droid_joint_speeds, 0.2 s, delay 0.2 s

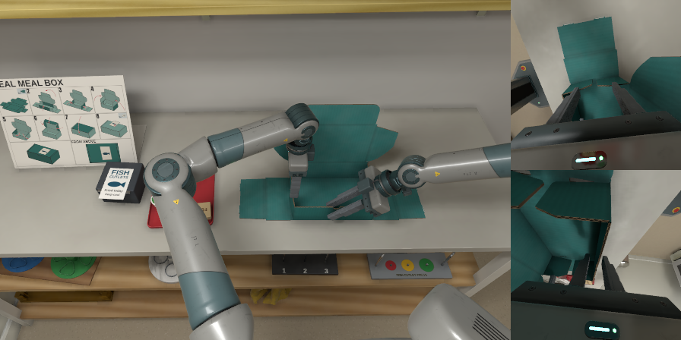R joints 117 30 -130 115 -47 20 -41, 539 7 56, 1 67 -74, -100 2 0, 30. L joints 99 29 -90 96 -83 93 -24, 620 118 88, 2 0 -100, 100 -2 2, 79. Torso joints 610. Base. Camera -7 218 972, 61 1 -80, 0 -100 -1

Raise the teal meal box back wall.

[-0.05, 0.33, 0.36, -0.28, 0.07, 0.97, -0.74, 0.77, 0.00, 0.00, 0.00, -0.01, 0.00, 0.00, -0.01, 0.37, 0.000, 0.000, 0.000, 0.00]
